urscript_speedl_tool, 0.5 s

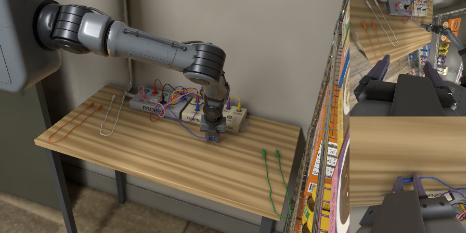R 151 823 1109, 6 94 33, -98 0 19, 29. L -492 472 1290, 68 68 -26, 48 -69 -55, 94. Base. Camera 844, 0 54 84, 100 0 0

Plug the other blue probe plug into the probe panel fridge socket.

speedl(in_tool([0.011, 0.005, -0.002, -0.03, 0.00, -0.09]), a=5) # right
rq_move(143) # right
speedl(in_tool([0.000, 0.000, 0.000, 0.00, 0.00, 0.00]), a=5) # left
rq_move(0) # left
set_base([0.000, 0.000, 0.000])
